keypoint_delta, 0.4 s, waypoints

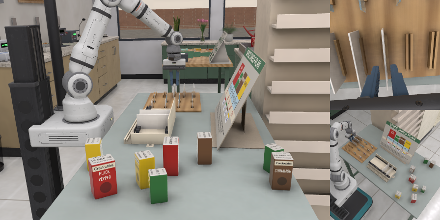R 41 347 1568, 0 100 0, -100 0 7, 18. Base. Camera 418, -1 30 95, 100 2 0

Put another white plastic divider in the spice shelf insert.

R499526501501500499501500498
